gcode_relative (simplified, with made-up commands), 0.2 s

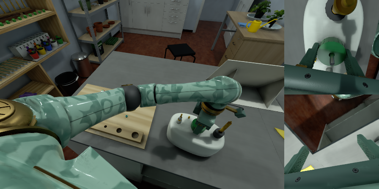R 305 -290 189, 0 0 -100, 0 100 0, 110. L 478 -6 139, 0 0 -100, -100 -4 0, 55. Base. Head 35 47. Camera 141 45 598, 55 39 -74, 57 -82 0

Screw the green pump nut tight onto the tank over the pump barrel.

T2 G91 G1 X-0.2 Y-0.7 Z-0.2 A0.2 B-0.1 C0.0 S70.0
